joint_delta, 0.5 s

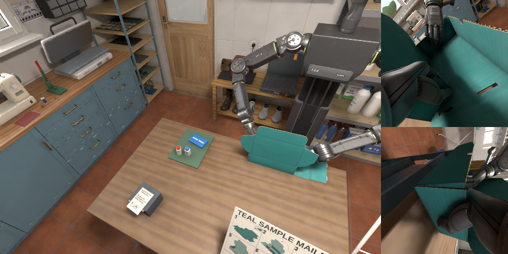R joints 37 58 -77 91 108 -12 -112, 494 -226 879, 65 0 -76, -3 100 -3, 6, tips 13 32 103, 18 50 105, 3 51 106, -10 52 102, -23 53 92. L joints 58 21 -97 70 97 -28 -42, 492 -15 864, -1 -8 -100, -24 97 -7, 0, tips 14 -37 102, 14 -48 105, 3 -44 103, -9 -39 101, -23 -43 91. Torso joints 873. Base. Camera 1258 -70 1832, -55 -43 -71, -53 84 -9

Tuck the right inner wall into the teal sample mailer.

R471488535487526491450494t501506498i500496499m500497499r500499500l500500500 L480486513464517496462500t502478488i502516493m500504498r500501500l500500500 B500500500
